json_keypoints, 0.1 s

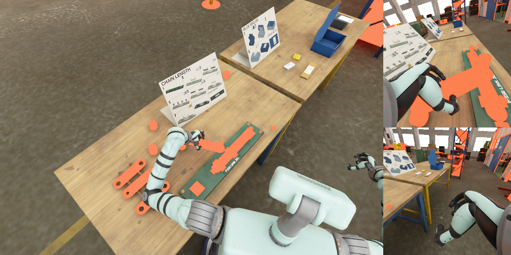R 467 -351 1051, 37 52 -77, 82 -58 0, 32, tips 13 8 92, 13 70 92, 5 36 62. L 451 310 980, -6 -50 -86, -100 7 3, 27, tips 13 -13 92, 13 -67 92, 5 -38 53. Base. Camera -124 235 1916, 57 13 -81, 22 -97 0
{"right": {"points": [422.5, -413.6, 1143.3, 445.9, -335.6, 1051.4, 488.7, -365.8, 1051.6], "thumb": [13.1, 8.0, 91.8], "index": [12.6, 69.8, 92.3], "middle": [5.1, 36.1, 62.0]}, "left": {"points": [458.6, 370.2, 1083.2, 427.7, 311.5, 980.4, 474.8, 308.1, 979.0], "thumb": [12.7, -12.8, 92.3], "index": [12.9, -67.2, 92.0], "middle": [5.4, -37.9, 52.6]}, "base": [0.0, 0.0, 0.000]}

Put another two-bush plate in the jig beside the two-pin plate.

{"right": {"points": [422.1, -413.9, 1143.2, 445.3, -335.6, 1051.3, 488.5, -366.1, 1051.5], "thumb": [12.9, 7.0, 92.0], "index": [12.6, 69.9, 92.2], "middle": [5.1, 36.6, 61.3]}, "left": {"points": [471.0, 321.1, 1091.2, 440.4, 263.6, 989.2, 472.0, 257.2, 988.4], "thumb": [14.4, -30.5, 86.0], "index": [16.1, -48.8, 85.1], "middle": [5.4, -38.0, 52.6]}, "base": [0.0, 0.1, 0.000]}
